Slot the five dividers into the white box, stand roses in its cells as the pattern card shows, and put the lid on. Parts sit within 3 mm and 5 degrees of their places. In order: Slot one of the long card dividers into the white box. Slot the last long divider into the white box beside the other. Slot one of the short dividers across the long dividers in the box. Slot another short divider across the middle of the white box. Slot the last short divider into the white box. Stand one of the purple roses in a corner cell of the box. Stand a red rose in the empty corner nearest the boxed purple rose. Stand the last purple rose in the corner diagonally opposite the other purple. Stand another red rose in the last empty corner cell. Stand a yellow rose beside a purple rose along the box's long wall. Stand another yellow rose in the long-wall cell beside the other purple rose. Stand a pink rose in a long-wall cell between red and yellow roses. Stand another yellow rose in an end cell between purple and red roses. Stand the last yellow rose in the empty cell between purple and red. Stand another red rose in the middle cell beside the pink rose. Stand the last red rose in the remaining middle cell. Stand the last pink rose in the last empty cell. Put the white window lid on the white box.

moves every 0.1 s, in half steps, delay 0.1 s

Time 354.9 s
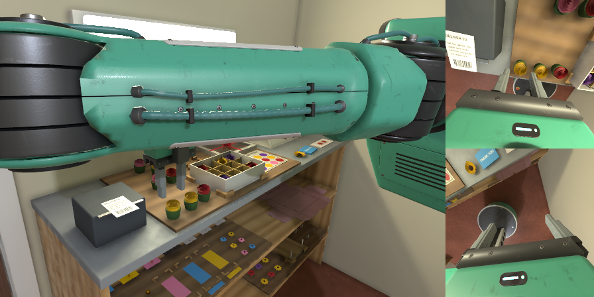C519 R644531509500600500582500558110e733493486 L474579396500600500566500575044e468509304

hold
L502498499
hold
L502500499
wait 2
L502506499
L504516498
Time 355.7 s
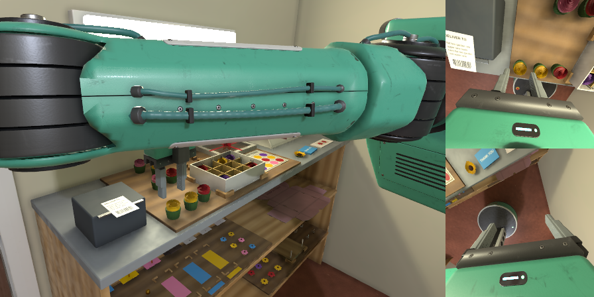C519 R644531509500600500582500558110e733493486 L474580396500600500566500575044e468509305

L504526498
L504532498
L502528499
L502520499
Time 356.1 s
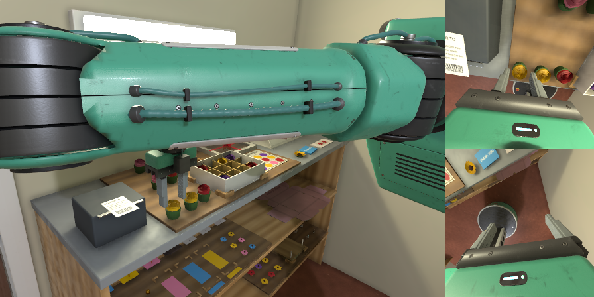C519 R644531509500600500582500558110e733493486 L475586396500600500566500575044e467510306

hold
L501502497
L501498497500500500489
hold
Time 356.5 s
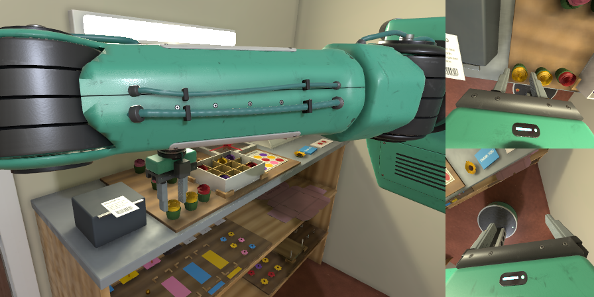C519 R644531509500600500582500558110e733493486 L475587396500600500566500575043e467510306

L502498499
L502500499500500500496
hold
hold
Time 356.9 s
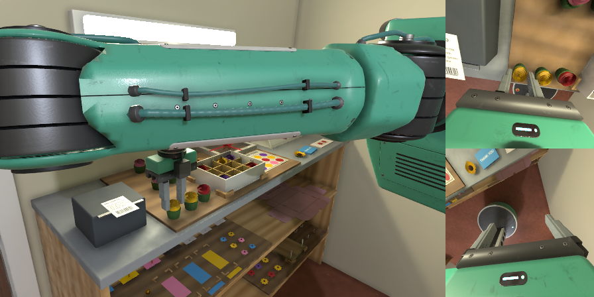C519 R644531509500600500582500558110e733493486 L475587396500600500566500575033e467510306

hold
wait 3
L499486498
L502468499
L507442506
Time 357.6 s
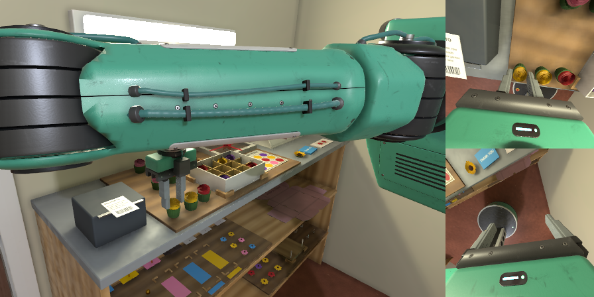C519 R644531509500600500582500558110e733493486 L475584396500600500566500575033e468510305

Re496498502 L516428517e496480510
L533440538
L550460559
L561482570
